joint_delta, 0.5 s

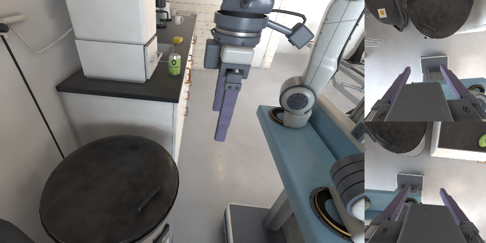R joints 20 -8 91 0 96 -20, 541 -280 1253, 0 0 -100, 0 -100 0, 80. L joints -7 -3 97 0 86 7, 591 146 1199, 0 0 -100, 0 -100 0, 80. Torso joints 699. Camera 644 434 1404, 4 -79 -61, -99 -10 5

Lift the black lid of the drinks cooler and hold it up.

L497530533505431574493
